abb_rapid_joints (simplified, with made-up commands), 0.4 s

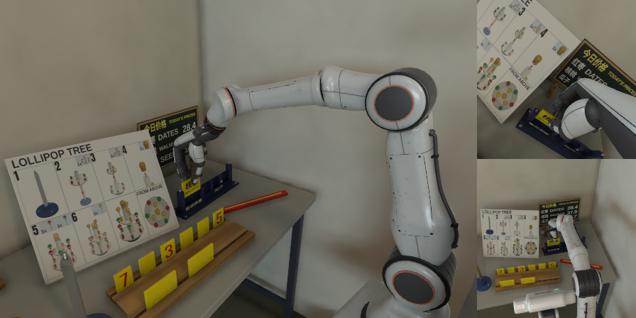R joints -10 11 94 -7 44 -18, 687 149 107, 0 1 -100, 97 25 0, 1, tips 21 56 176, 33 79 178, 8 79 177, -14 60 80, -31 59 73. Torso joints 242. Base. Camera -59 599 562, 69 -60 -41, -65 -76 1
MoveAbsJ [-10.4,11.0,94.5,-6.8,43.9,-18.1], v10, fine, tool0;
g_MoveTo 1.2;
Set_thumb [21.4,56.1,176.0];
Set_index [33.5,78.7,177.7];
Set_middle [8.2,78.7,177.4];
Set_ring [-14.3,59.9,79.6];
Set_little [-31.2,59.1,72.6];
Set_torso [241.8];
Set_base [0.0,0.0,0.0];

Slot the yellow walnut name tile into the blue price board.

MoveAbsJ [-10.4,11.4,95.4,-6.3,42.5,-17.8], v30, fine, tool0;
g_MoveTo 0.5;
Set_thumb [23.4,69.2,171.7];
Set_index [32.0,71.6,175.0];
Set_middle [7.9,72.4,174.5];
Set_ring [-14.6,60.2,79.3];
Set_little [-30.3,59.1,73.2];
Set_base [-0.2,0.0,0.0];
